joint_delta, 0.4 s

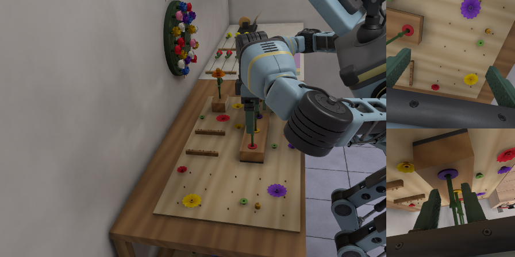R joints 99 54 -72 117 104 -58 -36, 457 -110 895, 0 70 -72, -100 0 0, 31. L joints 148 49 -94 114 -67 98 -115, 438 221 1043, 0 -1 -100, 0 100 -1, 110. Torso joints 357. Base. Camera 331 1062 1545, 28 -80 -53, -96 -26 -10

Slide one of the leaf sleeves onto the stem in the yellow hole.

R573514500509509404436500 L499500500500500500500500 B500500500
